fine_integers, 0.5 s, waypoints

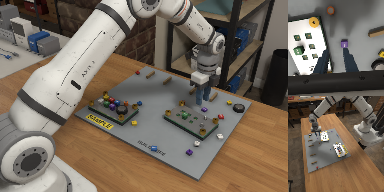R 681 -95 926, 0 0 -100, 99 -16 0, 30. Base. Camera -94 -450 1508, 64 52 -57, 63 -78 0
68132,-9519,92602,23907,20378,-67,2955,0,0,0

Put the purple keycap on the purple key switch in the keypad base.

70291,-9928,90652,24172,20060,-66,2955,7,-1,0
